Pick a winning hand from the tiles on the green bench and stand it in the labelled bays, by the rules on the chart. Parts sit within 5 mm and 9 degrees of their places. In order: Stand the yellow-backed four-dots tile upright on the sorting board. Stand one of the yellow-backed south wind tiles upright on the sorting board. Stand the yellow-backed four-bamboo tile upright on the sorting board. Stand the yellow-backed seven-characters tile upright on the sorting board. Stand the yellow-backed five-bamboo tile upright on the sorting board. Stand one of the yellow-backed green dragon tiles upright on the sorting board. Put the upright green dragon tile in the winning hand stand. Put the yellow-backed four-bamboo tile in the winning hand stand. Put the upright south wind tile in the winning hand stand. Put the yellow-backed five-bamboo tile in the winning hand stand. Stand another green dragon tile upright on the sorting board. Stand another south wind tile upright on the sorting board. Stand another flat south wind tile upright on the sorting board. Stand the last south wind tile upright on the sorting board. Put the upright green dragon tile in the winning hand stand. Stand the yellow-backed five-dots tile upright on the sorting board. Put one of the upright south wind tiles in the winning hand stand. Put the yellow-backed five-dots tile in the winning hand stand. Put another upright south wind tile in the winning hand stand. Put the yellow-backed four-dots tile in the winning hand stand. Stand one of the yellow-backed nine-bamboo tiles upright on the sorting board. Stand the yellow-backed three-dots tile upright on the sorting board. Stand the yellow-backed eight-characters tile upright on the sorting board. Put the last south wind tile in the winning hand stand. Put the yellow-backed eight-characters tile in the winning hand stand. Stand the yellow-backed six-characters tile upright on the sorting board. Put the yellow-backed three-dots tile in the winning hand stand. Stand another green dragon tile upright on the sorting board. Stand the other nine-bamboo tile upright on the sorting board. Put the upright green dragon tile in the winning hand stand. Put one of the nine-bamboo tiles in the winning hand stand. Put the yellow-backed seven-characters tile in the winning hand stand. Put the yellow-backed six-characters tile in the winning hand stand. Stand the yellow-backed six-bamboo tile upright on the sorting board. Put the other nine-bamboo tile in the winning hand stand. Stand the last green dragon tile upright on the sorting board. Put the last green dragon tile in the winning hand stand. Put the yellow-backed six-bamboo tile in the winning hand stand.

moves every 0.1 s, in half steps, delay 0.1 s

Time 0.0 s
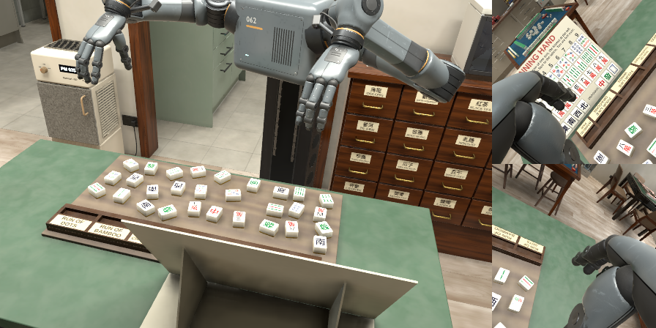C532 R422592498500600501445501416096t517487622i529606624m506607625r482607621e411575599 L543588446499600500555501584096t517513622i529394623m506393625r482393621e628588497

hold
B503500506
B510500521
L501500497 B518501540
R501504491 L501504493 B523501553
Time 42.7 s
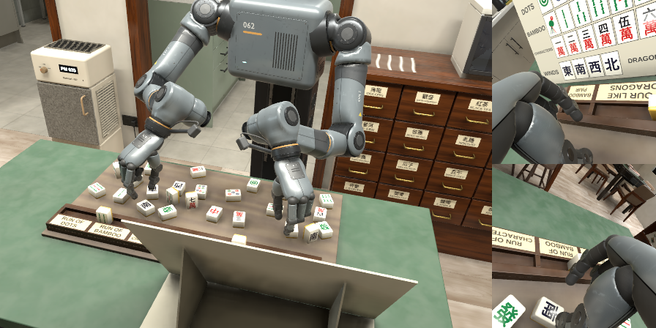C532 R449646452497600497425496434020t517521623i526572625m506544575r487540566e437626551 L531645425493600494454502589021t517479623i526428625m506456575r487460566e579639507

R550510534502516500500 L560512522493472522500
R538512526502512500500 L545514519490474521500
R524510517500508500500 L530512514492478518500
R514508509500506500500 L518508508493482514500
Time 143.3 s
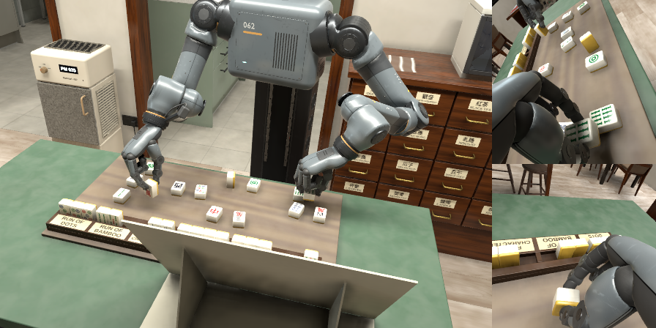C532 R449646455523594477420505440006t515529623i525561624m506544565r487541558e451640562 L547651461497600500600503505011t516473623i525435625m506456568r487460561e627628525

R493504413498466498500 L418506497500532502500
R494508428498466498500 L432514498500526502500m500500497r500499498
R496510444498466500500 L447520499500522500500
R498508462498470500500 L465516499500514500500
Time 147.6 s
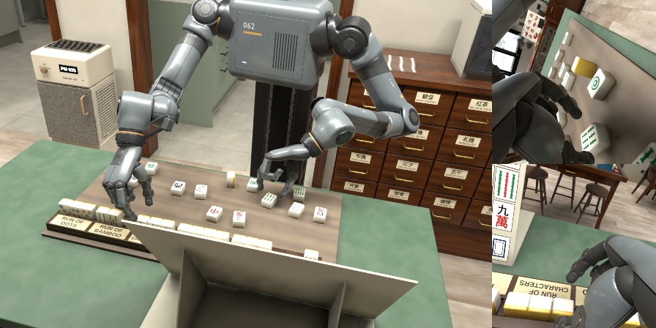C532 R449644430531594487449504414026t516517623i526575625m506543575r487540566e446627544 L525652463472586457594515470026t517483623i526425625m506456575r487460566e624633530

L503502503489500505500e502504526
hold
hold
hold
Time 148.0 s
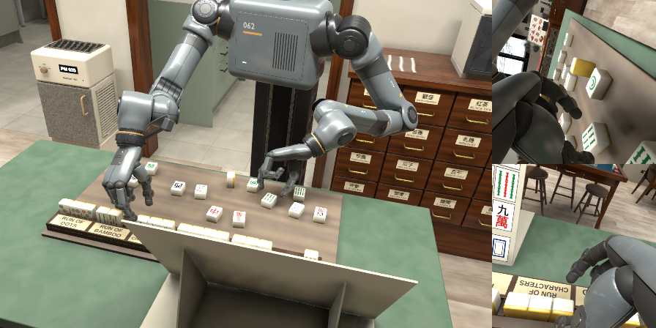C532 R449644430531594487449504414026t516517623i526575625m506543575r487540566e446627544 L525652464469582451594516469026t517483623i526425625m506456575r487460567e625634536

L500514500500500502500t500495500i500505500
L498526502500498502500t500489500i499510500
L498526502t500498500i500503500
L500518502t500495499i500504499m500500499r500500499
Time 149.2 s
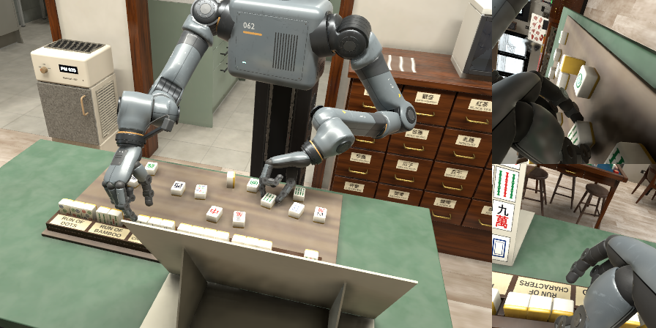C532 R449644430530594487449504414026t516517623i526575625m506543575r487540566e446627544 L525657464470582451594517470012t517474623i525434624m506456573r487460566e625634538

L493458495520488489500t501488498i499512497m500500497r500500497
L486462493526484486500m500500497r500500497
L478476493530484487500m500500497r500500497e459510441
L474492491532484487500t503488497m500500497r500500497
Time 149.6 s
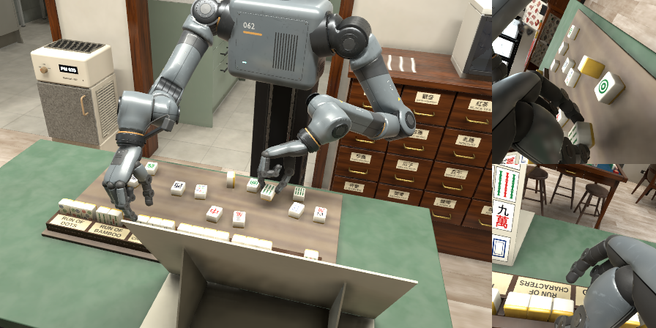C532 R449644430530594487449504414026t516517623i526575625m506543575r487540566e446627544 L523649463481591463597513481011t515474623i525435625m506456570r487460562e621635529

L469498490532484489500
L465498489532484489500m500500497r500499497
L456498487533484491500
L452500486533484491500m500500497
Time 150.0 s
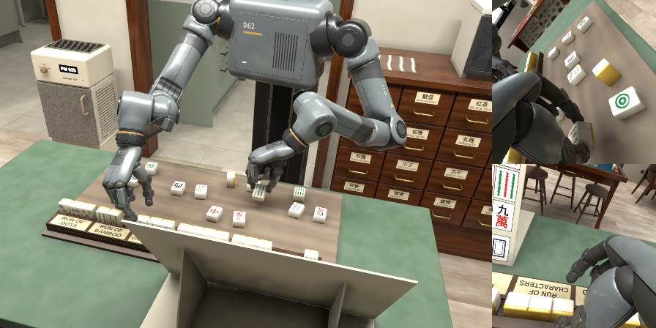C532 R449644430530594487449504414026t516517623i526575625m506543575r487540566e446627544 L516649462492599486600507496011t516473623i525435625m506456566r487459558e611636516

L446500485531484493500m500499498r500499499
L442500486532484495500
L439500485534484495500
L439502485534484495500
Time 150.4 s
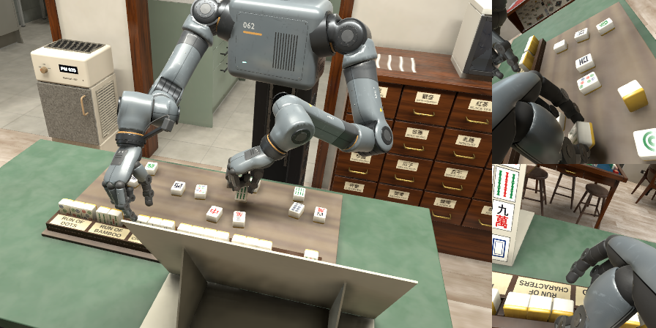C532 R449644430530594487449504414026t516517623i526575625m506543575r487540566e446627544 L504649459498599511600501510012t516473623i525435625m506455564r487458557e597635505

L439502483532484497500
L439502485531482499500
L444502486533482501500
L448502487533484501500
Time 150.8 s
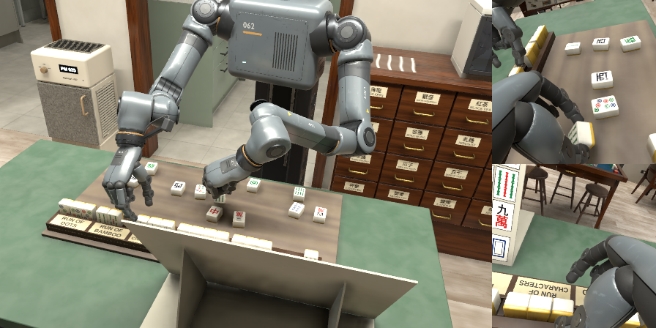C532 R449644430530594487449504414026t516517623i526575625m506543575r487540566e446627544 L490650457497593536597494522012t516473623i525435625m506455564r487458557e582632498

L454502487531484501500
L461504488531482503500
L467506489532482505500
L471508490532484505500
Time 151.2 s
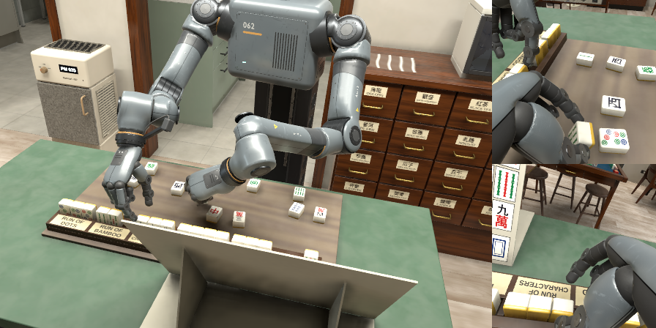C532 R449644430530594487449504414026t516517623i526575625m506543575r487540566e446627544 L480650455490581558594489531012t516473623i525435625m506455564r487458557e571629495

L478512493532484505500e485492495
L484516493532484505500e497494495
L493514495528486506500e498500500
L495510497520488506500
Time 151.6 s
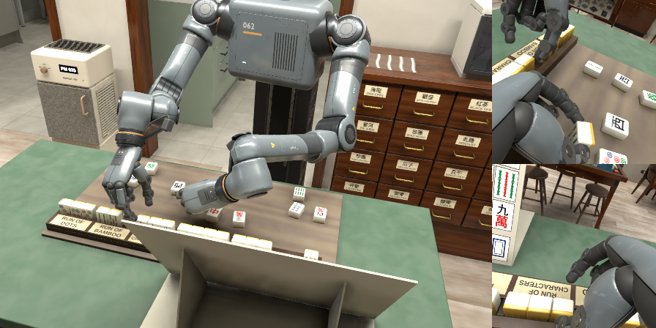C532 R449644430530594487449504414026t516517623i526575625m506543575r487540566e446627544 L475653454480563575591483539012t516473623i525435625m506455564r487458557e567627493

L498510500511494504500
L500512500
L500512500
L500508500
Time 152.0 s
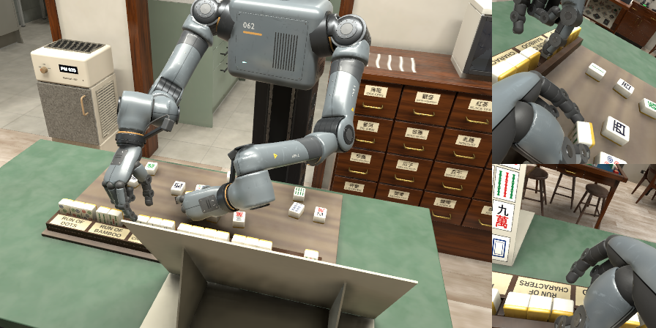C532 R449644430530594487449504414026t516517623i526575625m506543575r487540566e446627544 L475655454475557578590483541012t516473623i525435625m506455564r487458557e566628494

Lt504489497r500499499
L502502500
hold
L500502500
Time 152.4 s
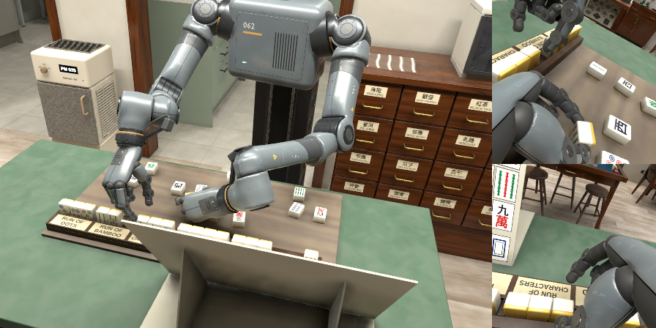C532 R449644430530594487449504414026t516517623i526575625m506543575r487540566e446627544 L475656454475557578590483541012t517474623i525435625m506455564r486457556e566628494

Lt501491498i499509497
R500500502500492502500 Lt501497499i500503499
R499500504501480504500 L500504500t500501500i500499500
R499500506501472506500 L500502500t500501500i500499500
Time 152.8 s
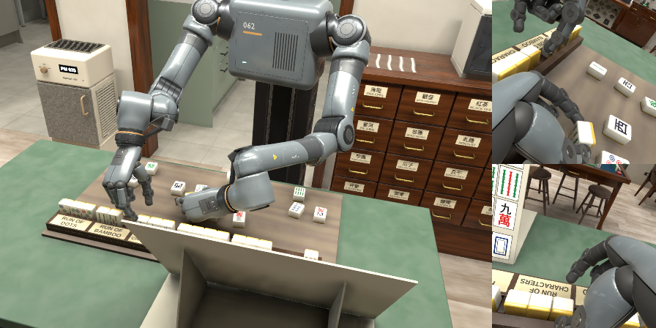C532 R449644430530595488453504412026t516517623i526575625m506543575r487540566e445627544 L475656454475557578590483541013t517475623i525434625m506455564r486457556e566628494

R500500510501466506500 Lt500502500i500498500
R499500515502464508500 Lt500502500i500498500
R498500521500464510500 L500496502t500505500i501494500m500500502r500501502
R498502527500464510500 L500480502t500503500m500501505r500501505
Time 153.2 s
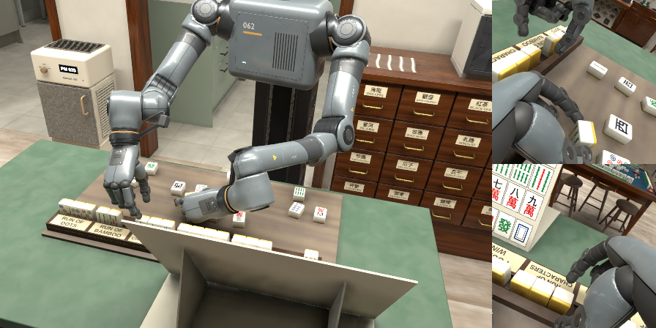C532 R449645433526596496477503403026t516517623i526575625m506543575r487540566e441625545 L475656454475557578590483541017t517477623i525432625m506455564r486457556e566628494

R499502531498464511500 L500466500498500498500i500497500m500500506r500501505
R498502537499464513500 L502460502496502499500i500499500m500500506r500501505
R497504544497466513500 L506464507494504499500m500500506r500501505
R498506547495466513500 L508476510493504497500r500501505
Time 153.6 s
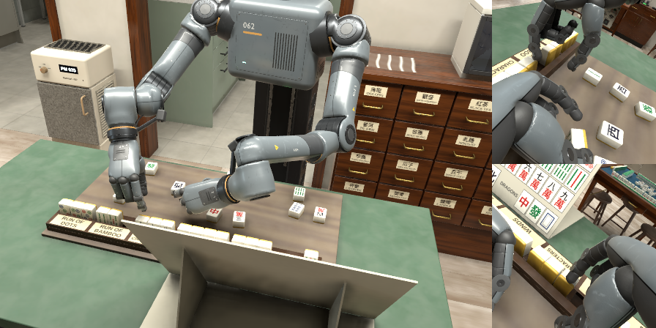C532 R448645441517598501504500400026t516517623i526575625m506543575r487540566e437625549 L475649454476559577590483541021t517480623i526427625m506456571r487459562e567628494

R497506552495466515500 L509490512491504498500
R496506558495466515500 L512498516489506498500m500500501
R497508562493468516500 L514498519487508497500
R498508564491468514500 L517496523485508497500
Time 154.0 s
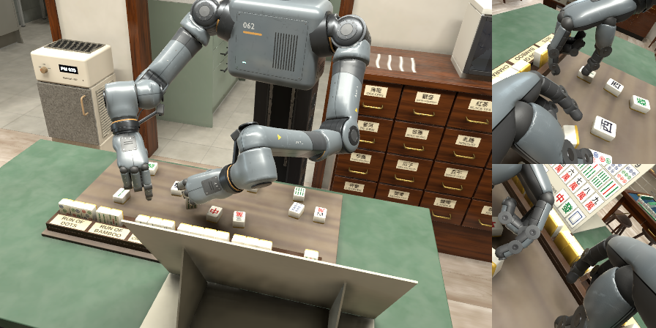C532 R447647453505600499530498405026t516517623i526575625m506543575r487540566e431626559 L478647457480565573591484539021t517480623i526427625m506456574r487459566e570629494

R496508564489468515500 L520496526485508497500
R496510564487470515500 L525496529483510498500
R496510566487470515500 L527498531481512496500
R496510566485470516500 L526498533481512496500
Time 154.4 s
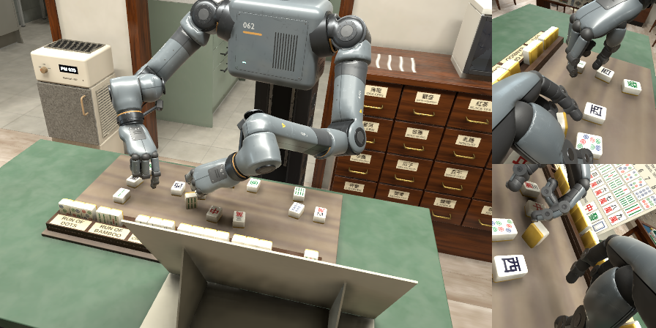C532 R446649467495599489552493415026t516517623i526575625m506543575r487540566e427628574 L483647463486575565593487534021t517480623i526427625m506456574r487459566e575632497

R496510566483470516500 L528496533479510498500
R495508562481472514500 L528496535479510498500
R496508558481474514500 L528496533481512498500
R497508554478474513500 L525498531483512498500
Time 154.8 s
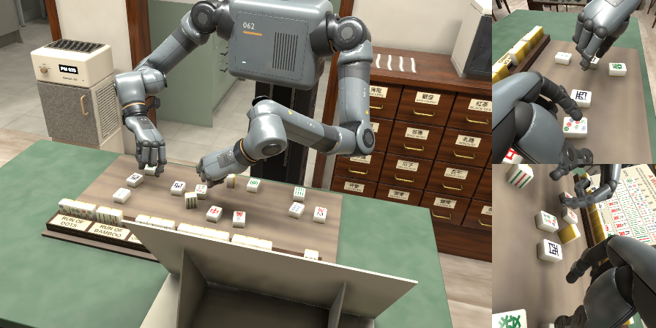C532 R445651481487595473571490430026t516517623i526575625m506543575r487540566e425627592 L489646469493585553595490529021t517480623i526427625m506456574r487459566e583634500

R497508550478474511500 L525498529484510499500
R496508546476474511500 L522498526485508499500
R497508542474476512500 L520498524485508499500
R497508535473478510500 L517500521488506501500
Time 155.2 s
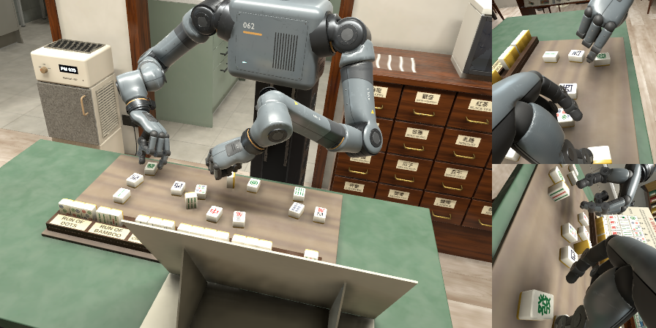C532 R444652491486587453584485448026t516517623i526575625m506543575r487540566e427624610 L495646475497591542597493523021t517480623i526427625m506456574r487459566e589636503

R498506529473478508500 L514504517492504500500
R497506523471478508500 L511508514494504499500
R496506519469478507500 L508510510494504501500
R497506515471480506500 L506508507496504501500
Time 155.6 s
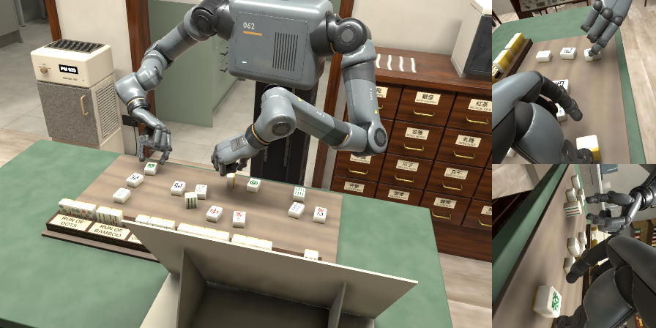C532 R443653497490573433592481466026t516517623i526575625m506543575r487540566e430621622 L498647479498593536598495520021t517480623i526427625m506456574r487459566e593637506

R498504511474482504500 L503506503
R499502504484490501500 L502504502
R498502500494496501500
hold
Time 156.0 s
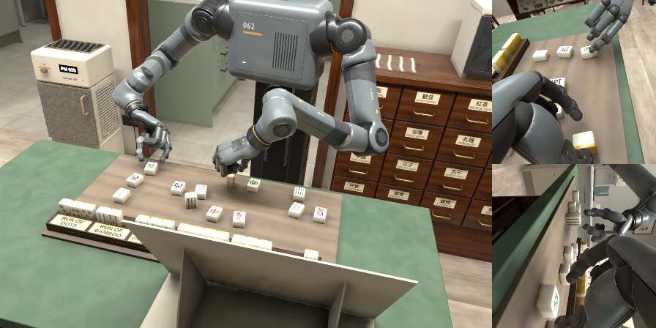C532 R443653498496561421595479478026t516517623i526575625m506543575r487540566e435623626 L498648479498594534598495519021t517480623i526427625m506456574r487459566e595637507

hold
L500500500498500500500
hold
R500506500t501505500i500495500 L500506500t500495500i500505500
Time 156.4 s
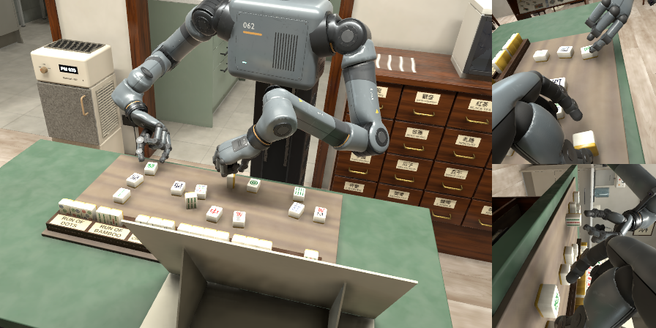C532 R443653498496561421596479479026t516517623i526575625m506543575r487540566e435623626 L498648479498594534598495519021t517480623i526427625m506456574r487459566e595637507

R502518500t501511500i499490500 L500520500t500490500i499510500
R502524498t501502500i500497500 L500528500t500489500i499511500
R500520498t501504499i500496499m500500499r500500499 L502524500500498500500t500498500i500502500
R500512500t500499500i500498500m500501500r500500501 L502516500t500495499i499506498m500500498r500500498
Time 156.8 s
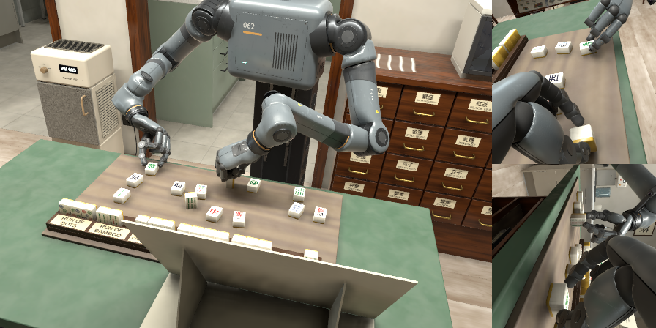C532 R443657498496561421596479479016t517523623i526569625m506543575r487540566e436624625 L498653479498594534598495519008t517471623i525436625m506456574r487459566e595638508

Rt500503500i500497500 Lt501490497i499510496m500500497r500500497
Ri500497501r500500501 Lt501489497i499511496
R500502500t500503500i500497500 Lt501489497i499510497m500500497r500500497
Rt500501500 Lm500500497r500500497
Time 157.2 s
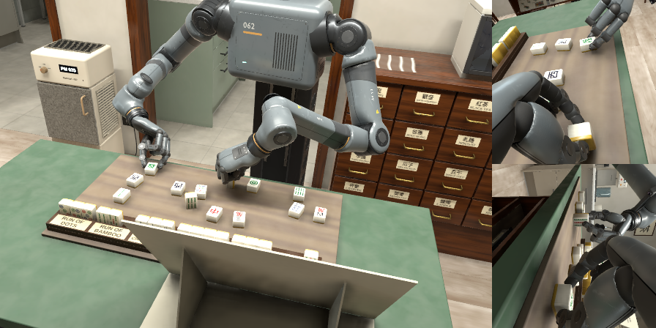C532 R443658498496561421596479479014t517524623i525566625m506544575r487540567e436624625 L498654479498594534598495520006t516470623i525438624m506456572r487459564e596638509

Rt500506499i499493498m500499498r500500497 Lm500500497
R500492500502502500500t501511498i499489496m500500497 L500492500i499511497m500500497r500500497
R502478500508504500500t501512497i499489496r500500497 L500474500500496500500
R507458494516508499500t502513497i499488496m500500497r500500497 L501460496500488500500t503489497m500500497r500499497
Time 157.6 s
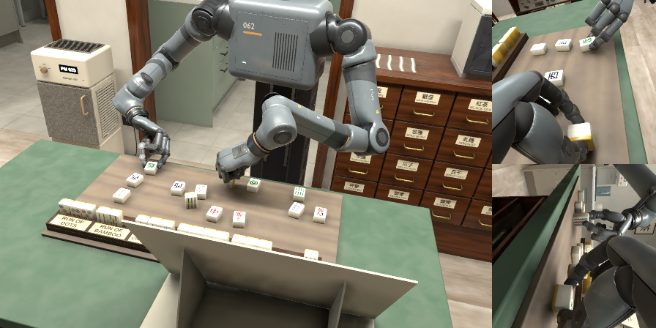C532 R443657498495563422595479478012t516525623i525564624m506544573r487540564e436624625 L498653479498594534598495520006t516469623i525438624m506456568r487459560e596638509

R515440486526512496500i499489497m500500497r500500497 L508456490500482500500
R527440476532514495500m500500497r500500497e452478457 L514466481500476500500m500500497r500499498
R540452467533514493500m500500497r500500497e455492436 L516484472500470500500
R550468458533516493500e464506418 L520498461500468500500
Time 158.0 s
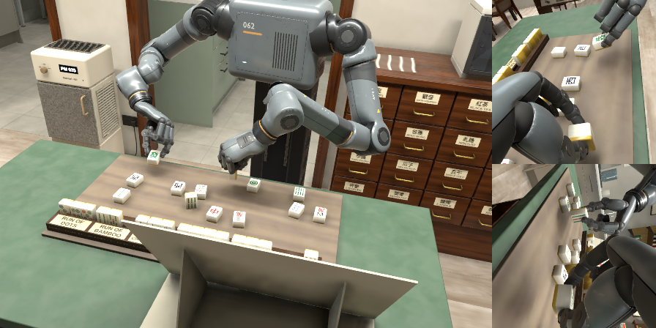C532 R448646494491577437592483466012t516526623i525565624m506544569r487540561e427619620 L500645476492594533593495535006t516469623i525438624m506456565r487458557e596637508

R559484450533516493500m500500497r500501497 L525500454500468500500
R568494444532516489500 L529500447500468500500
R571498442532516489500m500500497 L534502439500468500500
R573498441530516489500t503512497m500500497r500501499 L538500428500468500500
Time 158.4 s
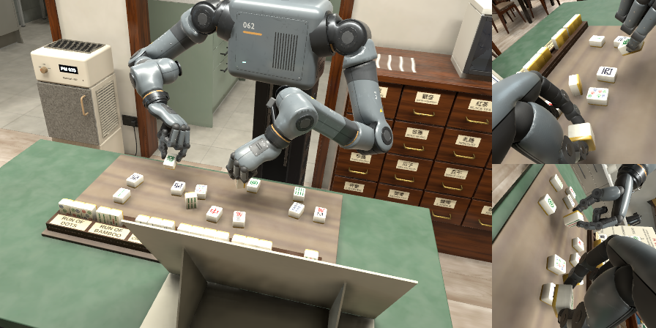C532 R461643484490591460586488451012t516526623i525565625m506544566r487541558e421622599 L506645465484594530582495557006t516469623i525438624m506456564r487458557e599638511

R574498443530516487500e522520383 L542500419500468500500
R574498443530514485500e533516386 L543500415500468500500
R573498441530514485500 L545500415500468500500
R571500442530514485500 L546500412498468500500
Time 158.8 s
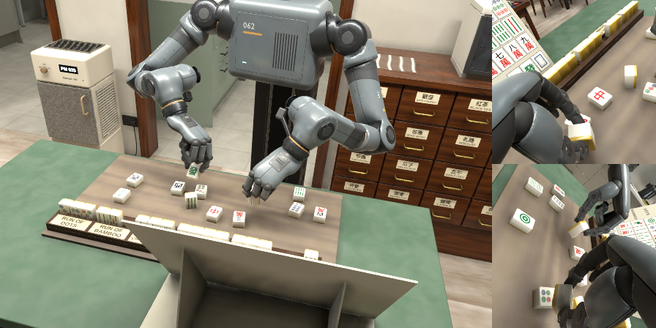C532 R478643472496599484579493440012t516526623i525565625m506544563r487542557e425626572 L515645447477594526565495575006t516469623i525438624m506456564r487458557e601637510

R571502442529514483500 L546502412498468498500
R572500443529514481500 L545500415500468498500
R570500444527514482500 L542498419500468500500
R566502445527516482500 L538500428498468500500
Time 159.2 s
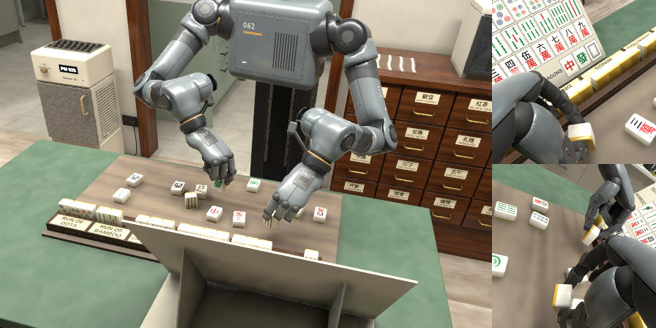C532 R494644460508599508572500430012t516526623i525565625m506544563r487542557e435624550 L525645427472594520545494589006t516469623i525438624m506456564r487458557e600635506

R561502450527516482500 L533500437498468500500
R552506458526514480500 L527500447498468500500
R543512462524514478500 L523502456498468498500t504489497i499511496m500499499r500499499
R534524468524516478500 L519506463498470498500
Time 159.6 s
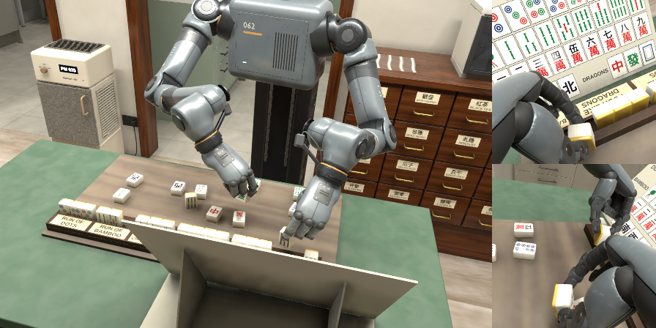C532 R508645450523593527564506424012t516526623i525565625m506544563r487542557e447620536 L532645414468594512522495597006t516469623i525438624m506456564r487458557e599633503

R525540476524516478500e526492480 L514510470500472500500
R517542482522514479500e509486484 L510510479500478500500
R510530488517512482500e499486488 L506506489498486500500
R503516493510508488500e494488491 L503504495
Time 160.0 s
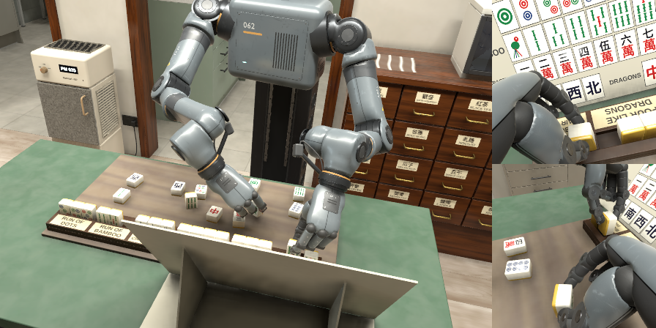C532 R514652445541582540557511419012t516526623i525565625m506544563r487542557e453618531 L535647408466594506504495600007t517470623i525438624m506455563r486457556e596633502

R500506498505504495500t504512497i499488496m500501500r500501499e497494497 L502502500500498498500
hold
hold
hold
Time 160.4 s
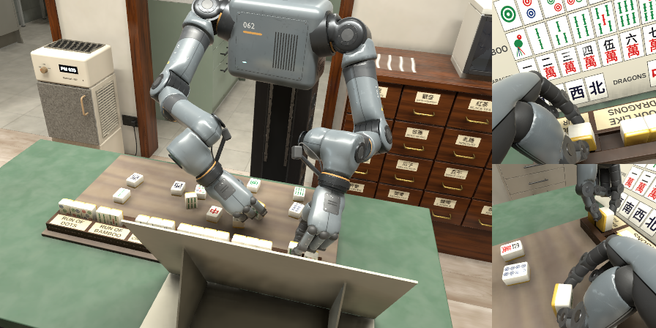C532 R514654444545579542555512418012t517526623i525565625m506545563r486543556e453616529 L535648407466594505502495600007t517470623i525438624m506455563r486457556e596634502

hold
hold
R498498502 L500496502
hold
R498500500
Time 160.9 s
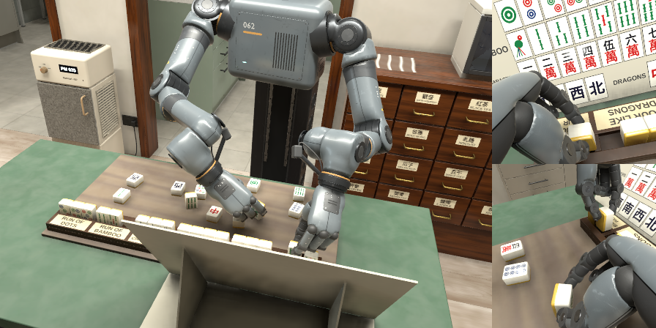C532 R514653445545579542555512417012t518526623i525565625m506545563r486543556e452616530 L535647407466594505502496600007t517470623i525438624m506455563r486457556e596634502

hold
hold
R500506500496498501500 L504502499498496500500
R500512502494498501500 L510504498496492501500
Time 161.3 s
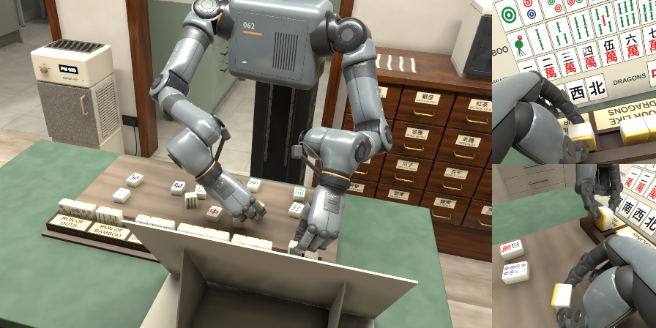C532 R514654444545579541555512418012t518526623i525565625m506545563r486543556e452616530 L536647407466594505501496600007t517470623i525438624m506455563r486457556e596634502

R500512502 L506508499
R500508502 L502514500
R500506500 L500516500
R500504500 L498514502
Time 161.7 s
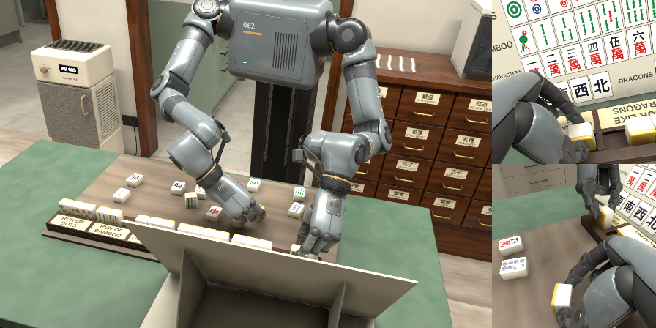C532 R514656445544580540556510418012t518526623i525565625m506545563r486543556e452617530 L537650407466594502498497600007t517470623i525438624m506455563r486457556e596635504

L498508502
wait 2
R500502500t501513497
Rt501509498i499491497 L498502500t501492498i499508497
Rt501503499i500497499 Lt501497499i500503499
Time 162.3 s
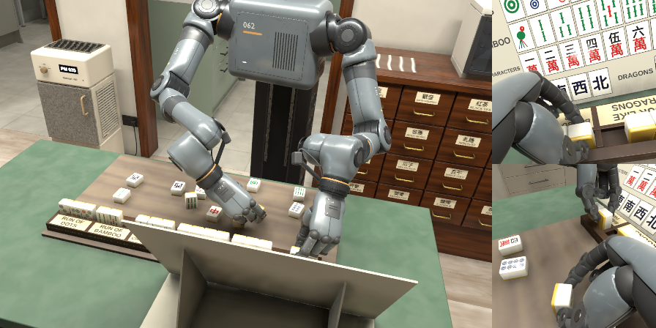C532 R514656445544580540556510418012t517526623i525565624m506545563r486543556e453617530 L537651407466594502498497600007t517470623i525438624m506455563r486457556e596635505

R500504500t500499500i500501500 Lt500501500i500499500
Rt500499500i500501500 Lt500502500i500499500
R500500500t500498500i500502500 Lt500502500i500499500
Rt500498500i500502500 L500500500t500503500i500498500
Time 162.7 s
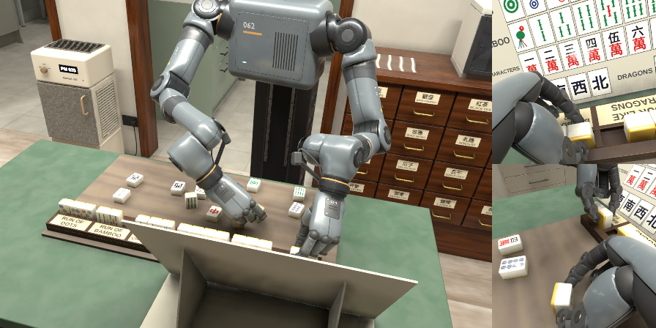C532 R514657445544580540556510418015t517524623i525566625m506545563r486543556e453617530 L536651407466594502498497600009t517471623i525436624m506455563r486457556e596635505

R500494500t500496500i500504500 L500496500t501506500i501494500m500501502r500501502
R500480502498506500500t500497500i500504500m500500502r500499502 L500482500500504500500t500506500i500493500m500501506r500501505
R495466503495512505500m500499505r500499505 L498468502500512500500t500505501r500500506
R470458511492520510500i500502500m500500506r500499505 L487460525500522500500m500500506r500501505
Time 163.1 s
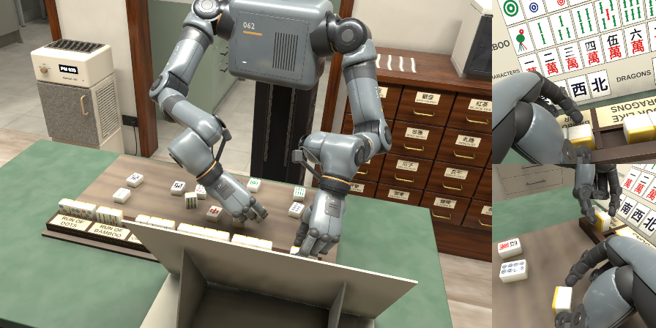C532 R514654445545581538553510416021t517521623i526570624m506545564r487542557e452618531 L536649407466594503501497600017t517477623i526430624m506456567r487458559e596635504

R443458521490528512500m500500506r500499505 L472462551502530500500m500500506r500501505
R419474530490532512500m500500506r500499505 L461476574502534500500t500501500i500499500m500500505r500501504
R405490533491532514500r500499505 L452492588502534500500r500501503
R401498534493532516500t499500501i500501501m500499503 L449504593502534500500m500500502
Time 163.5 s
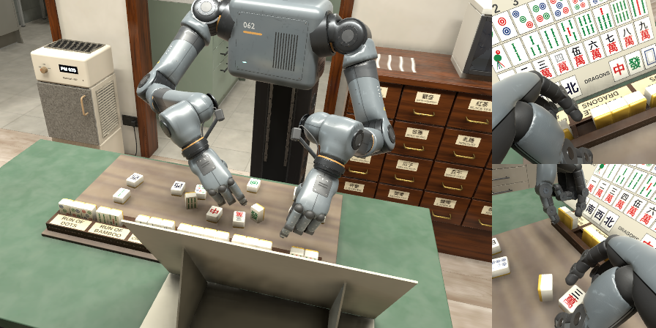C532 R499647449543588522533508406021t517520623i526572625m506544572r487541564e440621541 L530643420468594511523497597020t517479624i526428625m506456574r487459565e599634505

R404502531493532516500 L453510592502534500500
R414508527495530513500 L457518583502532500500
R427512524497524513500 L462524572502526500500
R449510517498516511500 L474522549502518502500
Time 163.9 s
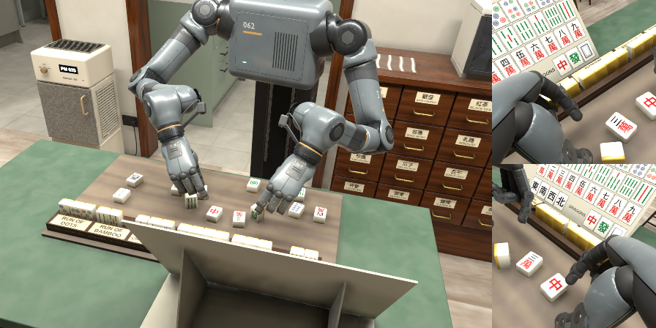C532 R479648455537593508509505400022t516520624i526573625m506544574r487541566e430624557 L519645439472594519546496589021t517480623i526428625m506456575r487460566e600637511

R467506509499510506500 L484514528502512502500
R486502503 L493506514
R496502501
hold
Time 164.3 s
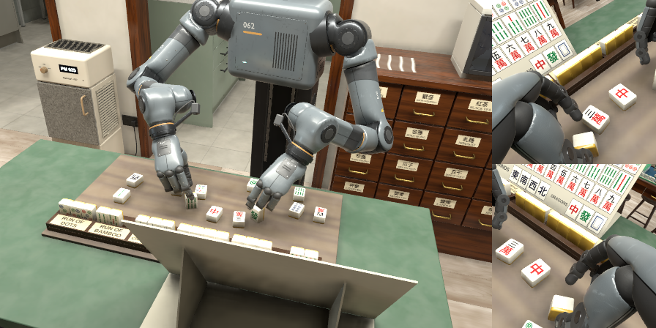C532 R473649457533594505502504400022t516520624i526573626m506544574r487541566e428624562 L516648445473594521552495585021t517480623i526428625m506456575r487460566e601639514

hold
R502516500t500504500i499495500 L500516500t500497500i500501500
R502530500500502500500t500510500i499489500 L502530500t500492500i499507500
R500530500t501503499i500496499 L502530500t500488500i499510500
R500520500500500500500t501508499i500492498m500500499r500500499 L500520500t500493500
